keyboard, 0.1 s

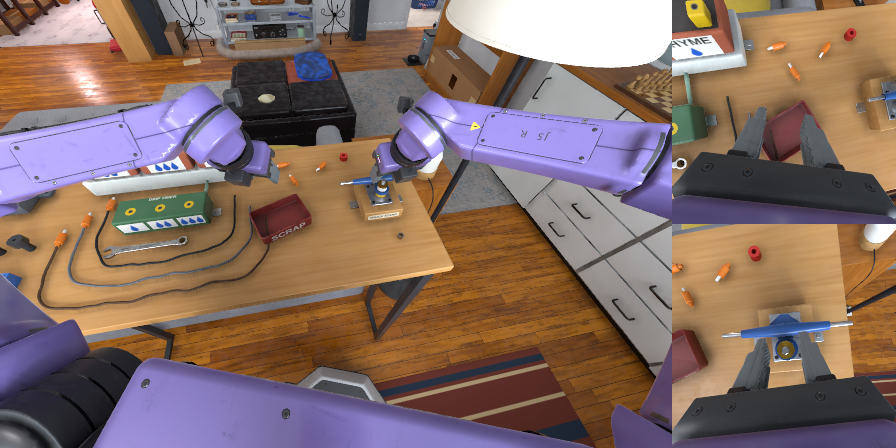R 120 401 423, -11 89 45, 97 0 25, 39. L -148 371 387, 8 86 50, 99 0 -16, 45. Base. Head 10 54. Camera 515, 2 82 57, 100 -2 0

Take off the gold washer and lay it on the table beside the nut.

R> f2
